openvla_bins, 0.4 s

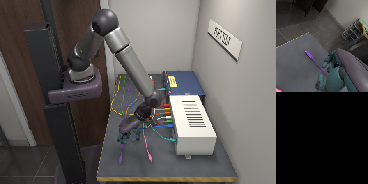R -39 227 910, 1 85 52, -97 13 -19, 7, tips 17 31 107, 18 63 108, 6 44 74, -10 40 66, -21 39 60. Base. Camera 710, -1 -85 -52

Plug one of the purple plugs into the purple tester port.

111 139 123 129 156 145 19 128 128 128 128 128 128 128 128 128 128 128 128 128 128 128 128 128 128
